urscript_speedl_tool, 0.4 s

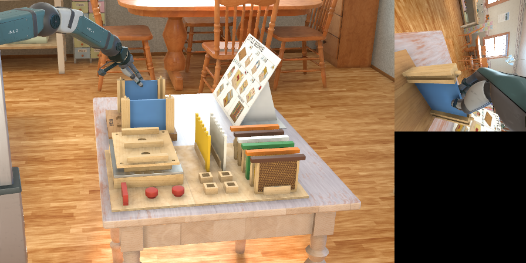R -200 664 2158, 57 81 12, -16 -3 99, 5, tips 15 36 124, 24 55 126, 6 56 126. Base. Camera 804, 1 37 93, 100 -2 0

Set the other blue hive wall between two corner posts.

speedl(in_tool([0.000, 0.000, 0.000, 0.00, 0.00, 0.00]), a=5)
rq_move(201)
set_thumb([-0.001, -0.015, 0.000])
set_index([-0.001, 0.023, -0.002])
set_middle([0.000, 0.017, -0.002])
set_base([0.000, 0.000, 0.000])
